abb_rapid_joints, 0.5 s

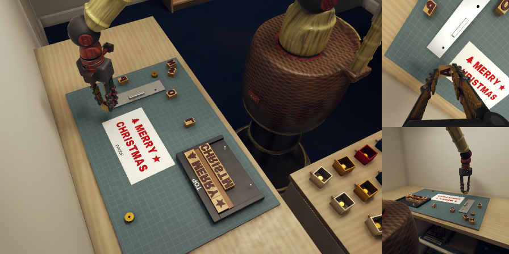R joints 15 36 27 69 0 48 -54, 703 -178 95, 1 -1 -100, -64 77 -1, 33. Torso joints 245. Base. Camera 821 562 887, -31 -51 -80, -86 52 0
MoveAbsJ [14.8,36.3,26.8,68.6,-0.2,47.6,-54.2], vmax, fine, tool0;
g_MoveTo 33.3;
Set_torso [245.0];
Set_base [0.0,0.0,0.0];

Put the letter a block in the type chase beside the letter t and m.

MoveAbsJ [4.4,25.9,31.8,80.5,-0.4,41.7,-56.4], vmax, fine, tool0;
g_MoveTo 28.6;
Set_base [0.1,0.0,0.0];
